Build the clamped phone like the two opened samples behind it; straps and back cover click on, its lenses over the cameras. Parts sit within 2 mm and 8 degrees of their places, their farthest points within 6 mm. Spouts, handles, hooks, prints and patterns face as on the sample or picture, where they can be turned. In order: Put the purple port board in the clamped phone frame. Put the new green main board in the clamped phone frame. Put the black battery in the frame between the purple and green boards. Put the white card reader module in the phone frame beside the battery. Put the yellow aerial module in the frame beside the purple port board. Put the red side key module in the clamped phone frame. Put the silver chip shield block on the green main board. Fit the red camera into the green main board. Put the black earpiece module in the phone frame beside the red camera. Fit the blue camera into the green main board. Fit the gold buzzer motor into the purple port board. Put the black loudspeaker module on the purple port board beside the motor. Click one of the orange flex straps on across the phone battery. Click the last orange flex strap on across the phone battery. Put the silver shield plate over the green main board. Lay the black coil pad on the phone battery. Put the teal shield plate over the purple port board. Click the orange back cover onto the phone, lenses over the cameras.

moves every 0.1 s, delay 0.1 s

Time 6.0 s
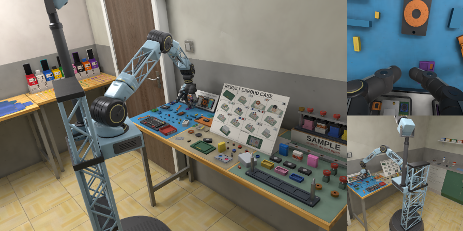C524 R511701741500600500433500575011t500482675i530625657m500516678r470625657e475565653

R497493503500499500500
R493493508
R486495516
R482499521
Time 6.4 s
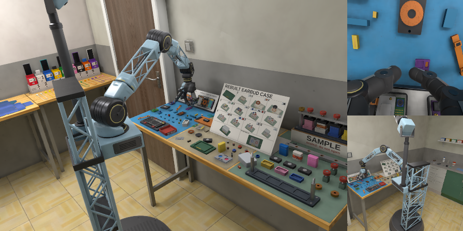C524 R509698743500600500433500574012t500482676i530625657m500516678r470625657e474564653

R484503519500499500500
R490505513
R496506506
R498506502
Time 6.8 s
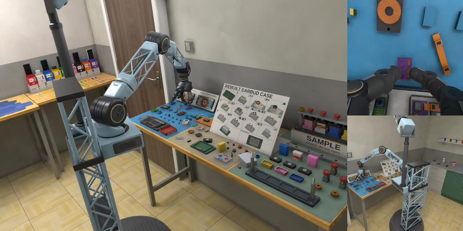C524 R504699750500600500432500573012t500482676i530625657m500516678r470625657e471567658

R500504500
hold
hold
hold
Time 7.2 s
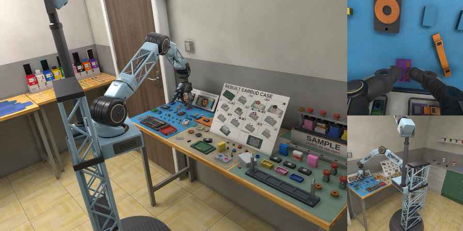C524 R503701750500600500432500573012t500482676i530625657m500516678r470625657e471568659

R499503500
R499507500
R500510500
R500509500
R500507500
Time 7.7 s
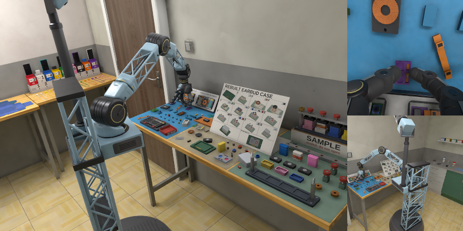C524 R503703750500600500432500573012t500482676i530625657m500516678r470625657e472569659

R500505500
R500503500
hold
Rt500501500m500498500
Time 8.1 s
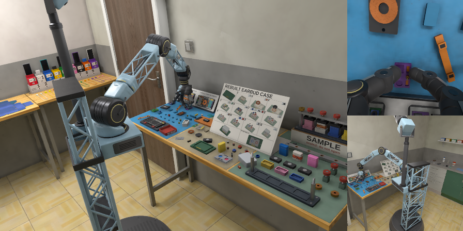C524 R503706750500600500432500573012t500482676i530625657m500516678r470625657e472571660

R500500499t500504500m500495500
hold
Rt500504500m500495500
R500500500t500501500m500498499
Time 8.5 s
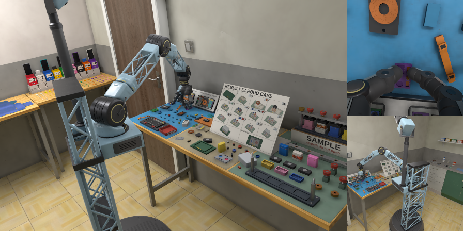C524 R503706750500600500432500573007t500484676i530625657m500514679r470625657e472571660

Rt500503498i500496503m500493497r500496503
Ri500493506r500493506
Ri500493506m500494497r500493506
Ri500492506r500492506
Rt500504499i500492506r500492506
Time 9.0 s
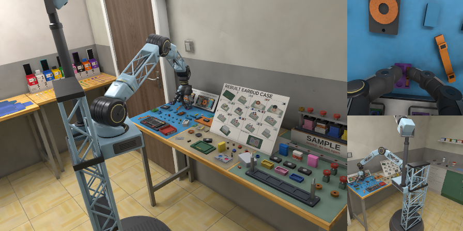C524 R503706750500600500432500573007t500483676i530619662m500513678r470619662e472571660

Ri500493505r500493505
Ri500493505r500493505
R500498500
R500495500
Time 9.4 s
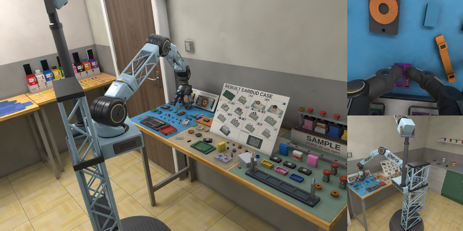C524 R503706750500600500432500573007t500483676i530611668m500513678r470611668e472571660

R497486496e493488497
R492475491e490476491
R483468481500501500500
R474467468
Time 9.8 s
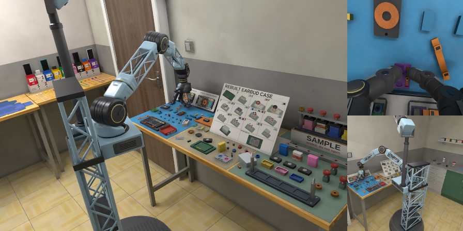C524 R502701749500600500432500573007t500483676i530608670m500513678r470608670e470566658

R465475457
R459485452500501500500
R457495450499502500500
R457499450499502501500
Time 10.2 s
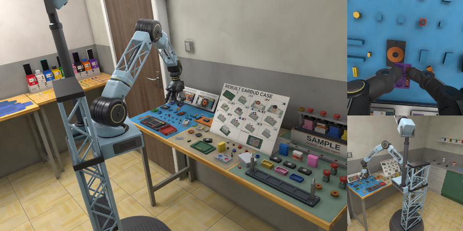C524 R487691731501600501433500575007t500483676i530608670m500513678r470608670e463547648

R457499450499502501500
R457499449
R457500449
R457500449499501501500
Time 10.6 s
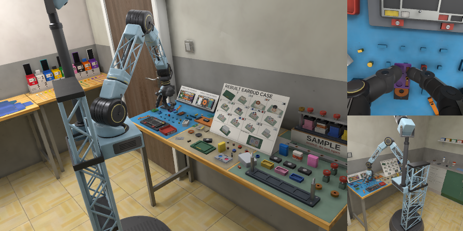C524 R470690710501600501435500576007t500483676i530608670m500513678r470608670e454534638

R458501450499502501500
R460504453
R467510461499501500500
R476517473
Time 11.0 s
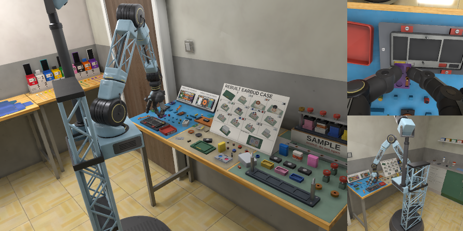C524 R456691693500600501436500577007t500483676i530608670m500513678r470608670e445525630

R486518485
R494514493
R499507498
hold
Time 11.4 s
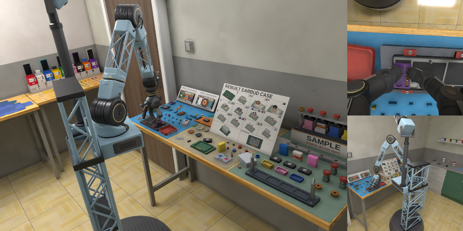C524 R449698685500600500437500577007t500483676i530608670m500513678r470608670e442525633

hold
R500500500
hold
R500501500
R500503500499500500500
R500505501499500499500
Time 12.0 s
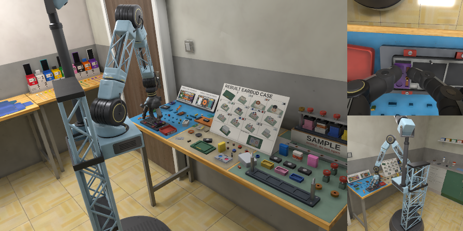C524 R449698685500600500437500577007t500483676i530608670m500513678r470608670e442526633

R500506501499500499500
R500506501499500499500
R501505499
R501504500
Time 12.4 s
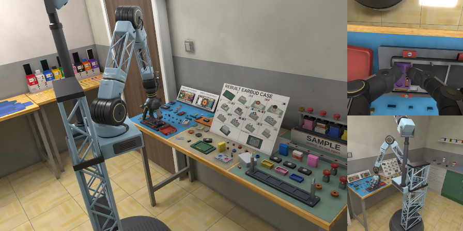C524 R449700685501600498437502577007t500483676i530608670m500513678r470608670e442527636

R500502500
R500502500
hold
hold
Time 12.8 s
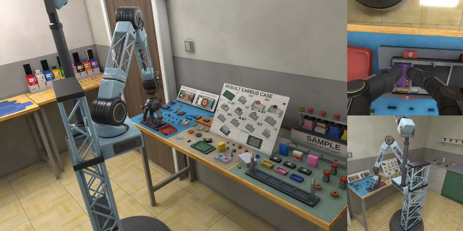C524 R449702685501600498437502577007t500483676i530608670m500513678r470608670e442528637

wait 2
Rt500503499i500504497m500497499r500504497
Rt500500499i500511492m500501500r500511492
Rt500499500i500514490m500503500r500514490
Rt500498500i500514489m500504500r500514489
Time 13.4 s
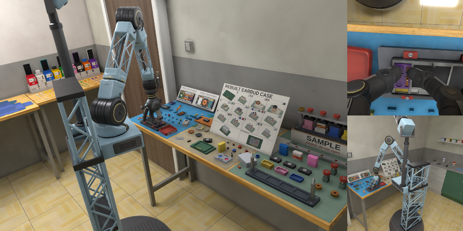C524 R449702685501600498437502577007t500483676i530611668m500513678r470611668e442528637

Ri500508493r500508493
R500499500
R500496500t500495500m500504500
R499491501t500492500m500507500
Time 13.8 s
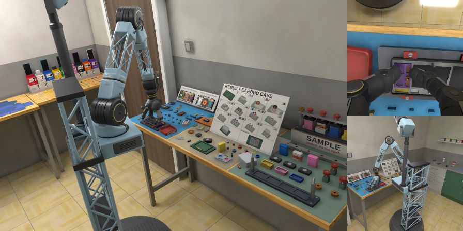C524 R449702685501600498437502577012t500481676i530624658m500517678r470624658e442528637

R499482508t500490500m500509500
R498475519500501500500
R497476536500502500500
R494484550500503500500m500502500e493506513
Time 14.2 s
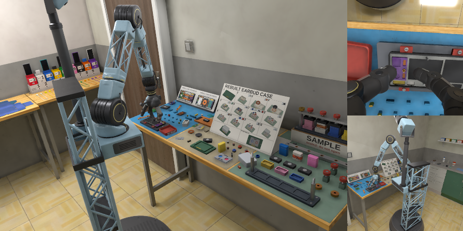C524 R449697687502600498437502577026t500474676i530624657m500524678r470624657e440525634

R493492562501503501500e494515525
R492498566501503501500e496521530
R492500566501503500500e498525532
R492500566501503500500e497527533
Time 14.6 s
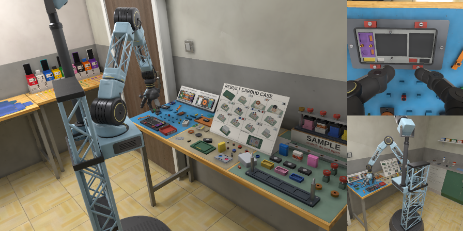C524 R446691711501600499440501580032t500471676i530624657m500526678r470624657e438530642

R491499567501502500500
R492500566501502500500
R493503563502503500500
R493507558502503500500
